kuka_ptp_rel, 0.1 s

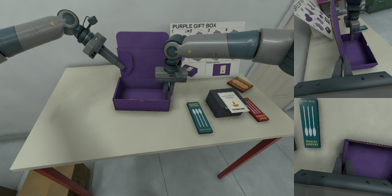R joints 101 15 -104 93 -80 78 -113, 606 -4 17, 1 0 -100, -15 99 0, 9. L joints 97 55 -90 90 -51 65 -54, 662 228 142, 9 -70 -70, -99 -13 0, 6. Torso joints 550. Base. Head 10 45. Camera 136 16 478, 70 12 -71, 17 -99 0

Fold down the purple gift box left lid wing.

R: PTP_REL {A1 1.59, A2 0.13, A3 1.11, A4 -0.21, A5 1.60, A6 1.56, A7 -0.40}
R: GRIP(49.0)
L: GRIP(4.0)
